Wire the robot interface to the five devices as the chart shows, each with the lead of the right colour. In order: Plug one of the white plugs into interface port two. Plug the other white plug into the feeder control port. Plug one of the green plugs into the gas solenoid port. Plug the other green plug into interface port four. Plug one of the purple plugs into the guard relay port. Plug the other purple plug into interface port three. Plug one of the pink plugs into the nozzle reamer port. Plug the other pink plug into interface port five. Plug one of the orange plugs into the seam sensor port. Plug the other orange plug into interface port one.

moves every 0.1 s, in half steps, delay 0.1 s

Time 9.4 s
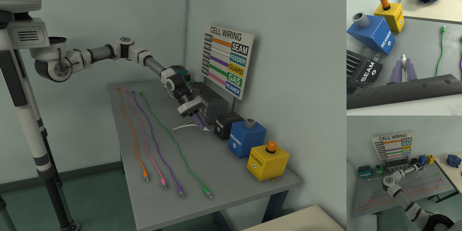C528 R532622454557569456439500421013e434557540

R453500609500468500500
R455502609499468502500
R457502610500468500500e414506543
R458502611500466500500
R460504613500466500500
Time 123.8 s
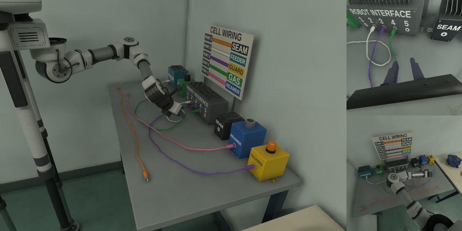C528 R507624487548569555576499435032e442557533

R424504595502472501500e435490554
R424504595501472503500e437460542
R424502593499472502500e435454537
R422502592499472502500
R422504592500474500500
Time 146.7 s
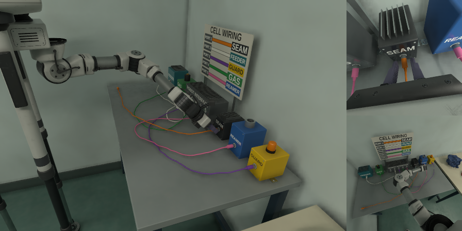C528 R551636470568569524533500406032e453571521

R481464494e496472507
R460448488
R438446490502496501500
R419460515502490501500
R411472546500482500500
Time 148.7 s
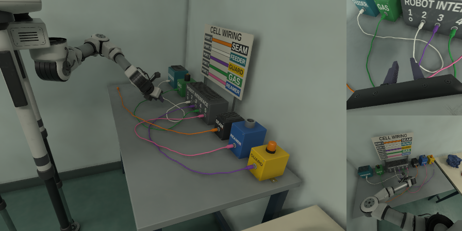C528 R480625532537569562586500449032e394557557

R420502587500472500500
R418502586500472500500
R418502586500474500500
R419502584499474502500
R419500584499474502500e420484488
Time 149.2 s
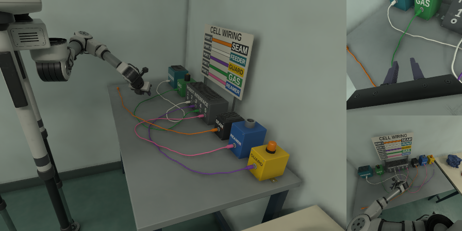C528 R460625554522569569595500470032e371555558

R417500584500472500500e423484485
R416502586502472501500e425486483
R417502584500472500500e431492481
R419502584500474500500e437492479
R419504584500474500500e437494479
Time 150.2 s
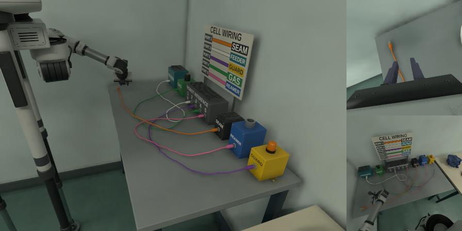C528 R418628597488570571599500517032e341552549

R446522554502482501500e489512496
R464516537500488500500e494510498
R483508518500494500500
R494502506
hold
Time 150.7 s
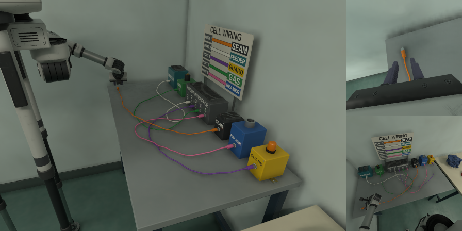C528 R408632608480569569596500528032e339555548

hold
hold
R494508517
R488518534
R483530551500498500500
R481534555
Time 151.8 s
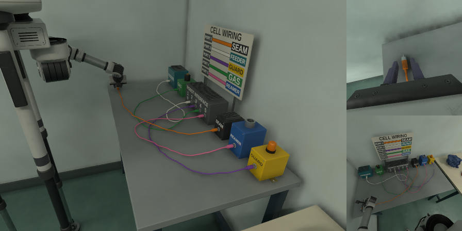C528 R404643620479569569596500529032e340563550

hold
hold
R500500500500500500468
hold
hold
hold
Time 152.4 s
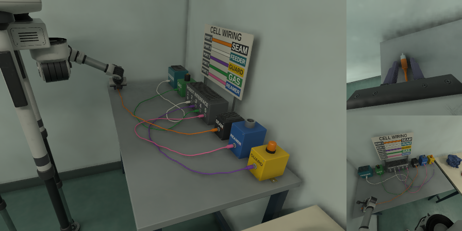C528 R404645620479569569596500529024e340564550

hold
hold
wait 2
R500480500
R500458500500502500500
R500430500500512500500e478442484
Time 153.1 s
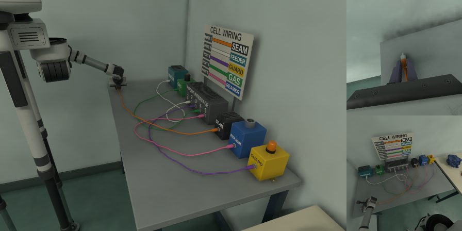C528 R404643620479569569596500529014e340562549

R503414497500522500500
R523410489500530500500
R544424475498536499500
R568450460498538499500
R587474447500538500500e508476501
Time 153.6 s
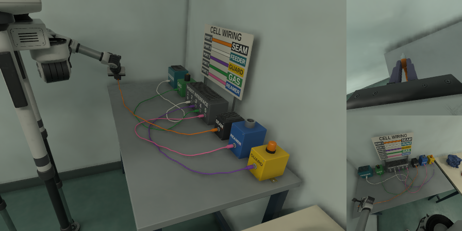C528 R410623617495570572600500506014e334547544

R598492440500536500500e523490512
R601498439500536500500e528496516
R599502438498536499500e530502517
R599500438499536497500e537500517
R598500440500534500500
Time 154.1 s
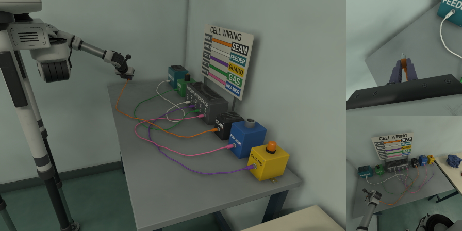C528 R434622601518570569597501475014e342546548

R598500440500534500500
R599500438500536500500
R597502438498536499500e551504519
R599504438498536499500e552504520
R599506438498534499500e557504519
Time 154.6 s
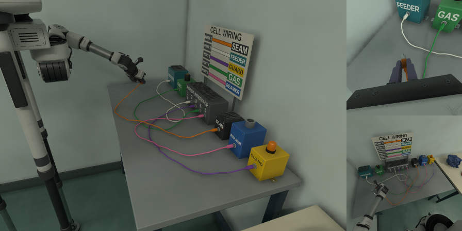C528 R459622586537570561585501447014e354547553

R599508438501534498500e559510518
R597510438501534498500e562510517
R597512438500536500500
R596514440498536499500
R596518440498534499500e568516510
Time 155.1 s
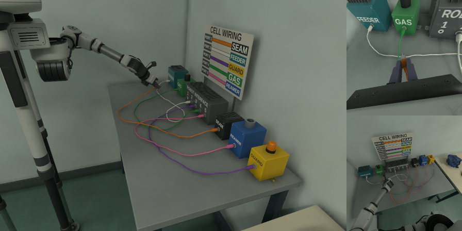C528 R484624570554570547565501424014e370550557

R593520443500534500500e574512506
R585522455500532500500e566512503
R575526471500528500500e556516502
R565532490500524500500e548520501
R558538505500520500500e547516499
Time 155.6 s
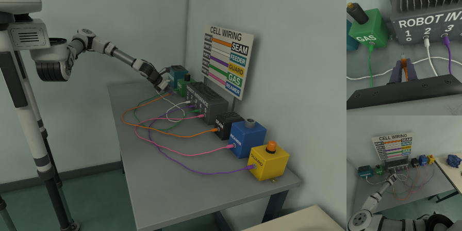C528 R505630558564571530542500409014e387554558

R545534511498516499500
R533528509498512499500
R517514506
R508504503501502498500
hold
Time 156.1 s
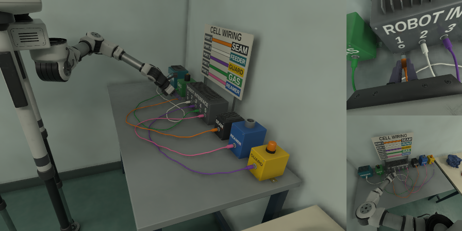C528 R514637560567571523532500405014e393557557

hold
hold
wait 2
R511500504500502500500
R523500508
R527500509
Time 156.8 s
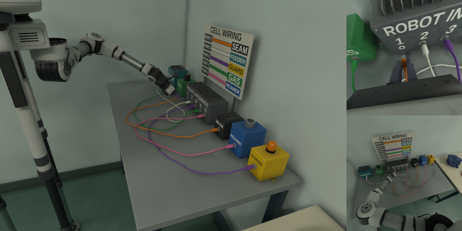C528 R516637561568570522532500405014e395557557

R521500507
R516500508502500501500
R517500506
R516500508
R518500508500500500500e521490494
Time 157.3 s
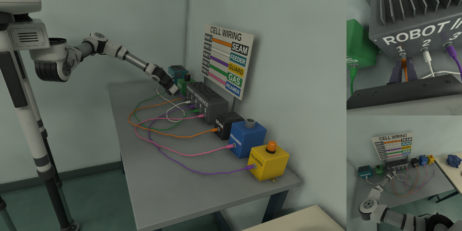C528 R520636562567571522531500405014e399556556

R516500508e514494496
hold
hold
hold
R503500503
R499500502
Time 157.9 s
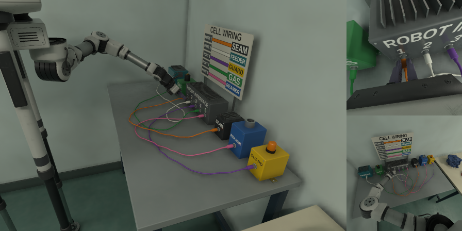C528 R521636563567571522531500405014e400555556

R497500501
R498500499
R498500499
hold
hold
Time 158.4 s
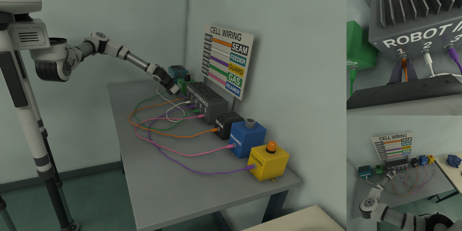C528 R521636563567570522531500405014e400556556

R498500499500500500518
hold
hold
hold
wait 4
R494484498
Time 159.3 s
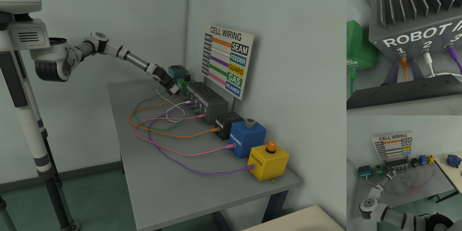C528 R521636562567570522531500405032e399556556

R485468495
R468454489
R452450486500500500519e454452499
R441442480e444442496
R436434478500500500540e440434490
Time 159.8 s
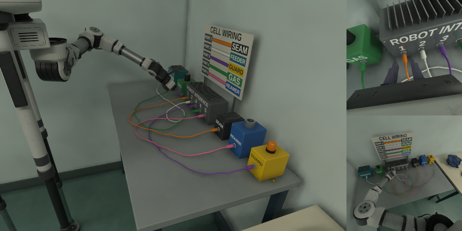C528 R512626560568570523531500405032e390546556

R440432478500500500540e436444489
R448434480499500502540e435470493
R459440484499500502540e437498500
R466448488500500500540e446500499
R475462492500500500538e461498497
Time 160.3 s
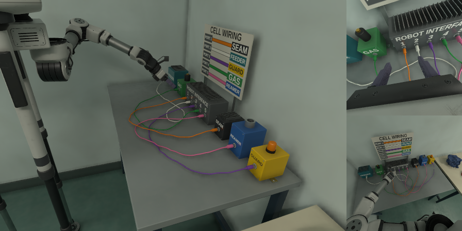C528 R500610555567571523532500405084e375540555

R483474494e473498497
R492486497e485506501
Re496502501
hold
hold
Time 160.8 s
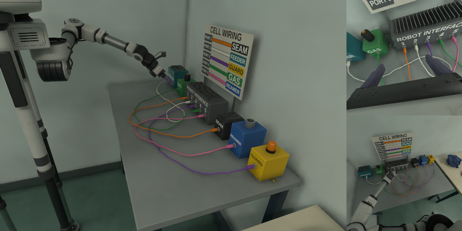C528 R497606555567571523532500405110e371540554

hold
hold
hold
hold
hold
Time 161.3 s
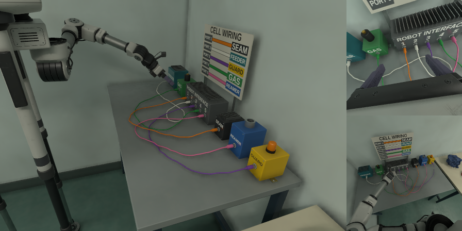C528 R497606555567571523532500405110e371540554

hold
hold
hold
hold
hold
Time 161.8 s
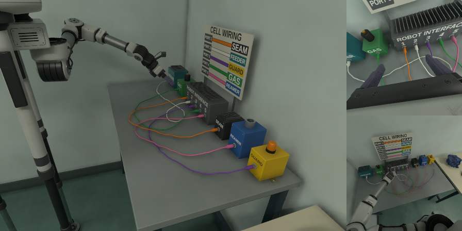C528 R497606555567571523532500405110e371540554

done
